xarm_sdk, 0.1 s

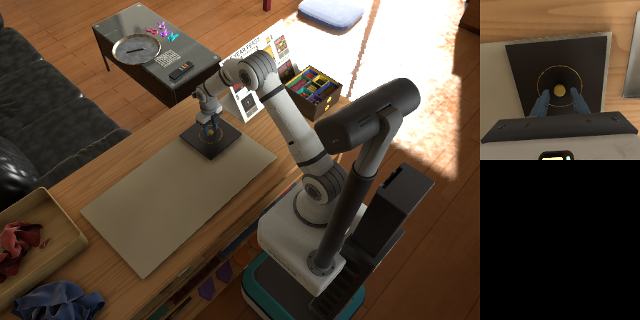R 638 -18 59, 0 0 -100, 5 -100 0, 42. Base. Camera -212 643 1308, 42 -41 -81, -70 -71 0
arm.set_servo_cartesian([637.6, -17.8, 58.8, -179.9, -0.2, 2.6])
arm.set_gripper_position(322)
base.move(0.0, 0.0, 0.0)

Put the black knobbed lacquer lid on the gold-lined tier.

arm.set_servo_cartesian([637.7, -17.7, 53.5, -179.9, -0.2, 2.6])
